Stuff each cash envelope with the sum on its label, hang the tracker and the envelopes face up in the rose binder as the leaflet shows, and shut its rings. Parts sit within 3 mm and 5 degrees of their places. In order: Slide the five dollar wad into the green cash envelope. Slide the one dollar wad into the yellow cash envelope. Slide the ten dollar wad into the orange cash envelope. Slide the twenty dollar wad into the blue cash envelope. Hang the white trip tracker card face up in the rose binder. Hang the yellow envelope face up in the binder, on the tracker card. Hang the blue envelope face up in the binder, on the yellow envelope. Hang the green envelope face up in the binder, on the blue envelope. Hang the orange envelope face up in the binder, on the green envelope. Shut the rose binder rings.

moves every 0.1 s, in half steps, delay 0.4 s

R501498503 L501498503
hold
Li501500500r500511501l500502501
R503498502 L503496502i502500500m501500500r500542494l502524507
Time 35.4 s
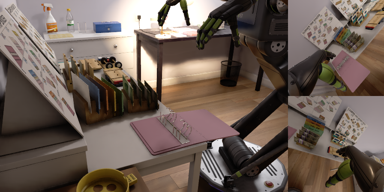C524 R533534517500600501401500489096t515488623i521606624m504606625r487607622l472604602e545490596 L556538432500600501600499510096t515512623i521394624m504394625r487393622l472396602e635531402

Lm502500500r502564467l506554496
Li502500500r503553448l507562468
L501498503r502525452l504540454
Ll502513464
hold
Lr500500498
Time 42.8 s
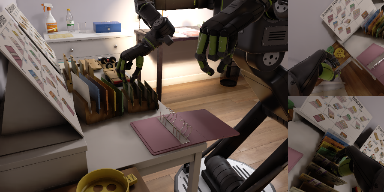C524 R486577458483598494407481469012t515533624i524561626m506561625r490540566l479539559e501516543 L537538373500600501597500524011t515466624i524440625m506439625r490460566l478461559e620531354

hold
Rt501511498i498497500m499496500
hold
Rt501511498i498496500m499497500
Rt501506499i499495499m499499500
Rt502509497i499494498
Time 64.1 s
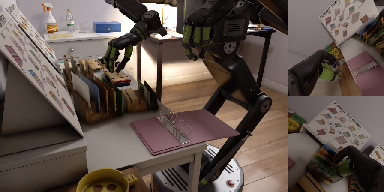C524 R480564456474595484419470450010t515536624i522562626m505561626r490540566l479539559e469505535 L534538401500600501590500544011t515466624i524440625m506439625r490460566l478461559e618531400

R533540514503512495500e519578486
R517530510e512546495
R507516504500502500500
R503504504
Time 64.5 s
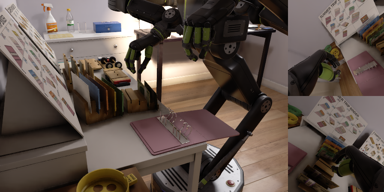C524 R497570462481598492408480466012t515534625i524560625m506561626r490540566l479539559e475518526 L534538400500600501590499544011t515466624i524440625m506439625r490460566l478461559e618531400

hold
hold
hold
hold
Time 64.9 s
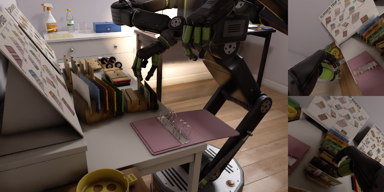C524 R500575464482598494407481470012t515533624i524560625m506561626r490540566l479539559e476524526 L534538401500600501590500544011t515466624i524440625m506439625r490460566l478461559e618531400

hold
R500510500499500497500
R499522497500502496500e505528503
R498530499e508542507
R499528502e509536505
R501522503e507526504
R501516503e505520503
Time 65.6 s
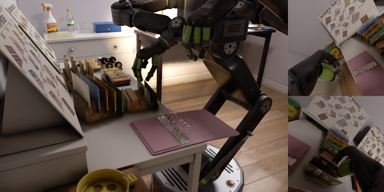C524 R500577463484598494406483470012t515533624i524560625m506561626r490540566l479539559e476526526 L534538401500600501590500544011t515466624i524440625m506439625r490460566l478461559e618531400

Re503512502
hold
R501498503
hold
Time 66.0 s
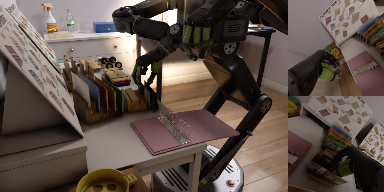C524 R500583463484599494406484470012t515533624i524560625m506561626r490540566l479539559e478533528 L534538401500600501590499544011t515466624i524440625m506439625r490460566l478461559e618531400

Rt501509499i498497500m499496500
Rt501511498
Rt501511498i498497500m499497500
Rt501507498i499496500m499499500
Rt501507497i499496499
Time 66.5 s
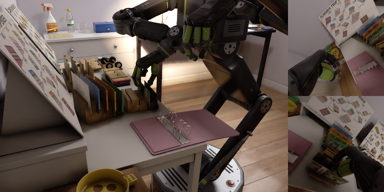C524 R500584463484599494406483470010t515535624i523560625m506560626r490540566l479539559e478533528 L534538401500600501590499544011t515466624i524440625m506439625r490460566l478461559e618531400

Rt502510496i499495499m499499499
Rt502513495i499493498m499498498
Rt502513495m499497498
Rt502513495i500492498m499496498
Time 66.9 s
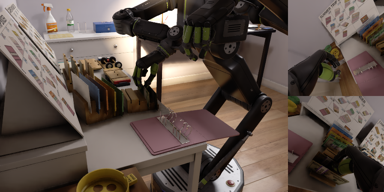C524 R500584463484599494406483470000t516543623i521557626m505558626r490540566l479539559e478533528 L534538401500600501590499544011t515466624i524440625m506439625r490460566l478461559e618531400

Rt502514494m500495498
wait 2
R499474502
R499446502
R497420501
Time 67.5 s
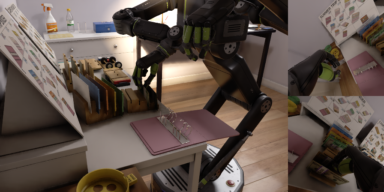C524 R500584463484599494406483470000t516546622i521557626m503558625r490540566l479539559e478533528 L534538401500600501590500544011t515466624i524440625m506439625r490460566l478461559e618531400

R494404499501498503500e489428487
R484400496501496503500e484394491
R473404492500492504500e486384501
R448424482501488507500e489386516
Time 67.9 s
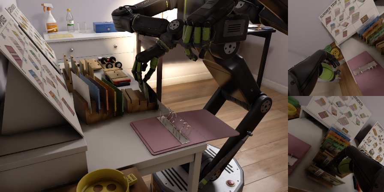C524 R500574463484599494406483470000t516546622i521558627m504558625r490540566l479539559e476528527 L534538401500600501590499544011t515466624i524440625m506439625r490460566l478461559e618531400

R426448472500482512500e489408528
R412470469501478514500
R408484467501478514500
R412494469501478514500
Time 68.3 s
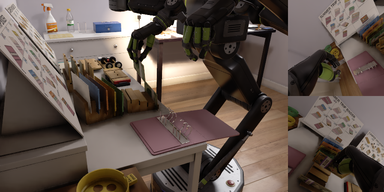C524 R493554460481598494409480465000t516546622i521558627m504558625r490540566l479539559e473504528 L534538401500600501590500544011t515466624i524440625m506439625r490460566l478461559e618531400

R422498472499480513500
R443502482500486509500
R465502489501490507500
R484500496
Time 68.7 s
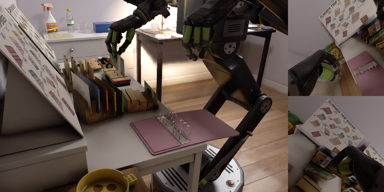C524 R473550452472596491418471450000t516546622i521558627m504558625r490540566l479539559e470496536 L533538401500600501590500544011t515466624i524440625m506439625r490460566l478461559e618531400

R496500500
R501500503
hold
hold
